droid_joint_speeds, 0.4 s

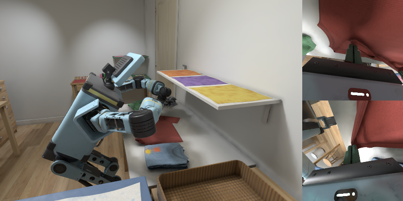R joints 151 57 -110 136 -54 87 -14, 291 -219 63, -42 3 -91, 91 -3 -42, 2. L joints 135 19 -100 86 123 -99 59, 465 82 52, -46 6 -89, -13 -99 0, 2. Torso joints 274. Base. Camera 169 -1121 598, 22 92 -33, 97 -23 -1

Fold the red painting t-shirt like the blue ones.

[-0.13, -0.01, 0.18, -0.30, -0.10, 0.20, -0.17, 0.99, 0.00, 0.00, 0.00, 0.00, 0.00, 0.00, 0.00, 0.98, 0.000, 0.000, 0.000, 0.000]
